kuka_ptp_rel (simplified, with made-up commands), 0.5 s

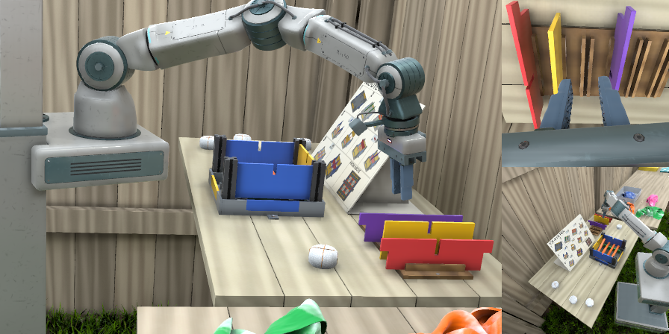R joints 35 67 -54 57 61 73 111, 466 -572 139, 18 -3 -98, 23 97 1, 26. Torso joints 545. Base. Camera -481 -1554 544, 50 82 -28, 86 -50 8

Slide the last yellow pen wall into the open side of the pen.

PTP_REL {A1 4.66, A2 3.86, A3 0.46, A4 -8.55, A5 0.75, A6 0.37, A7 7.57}
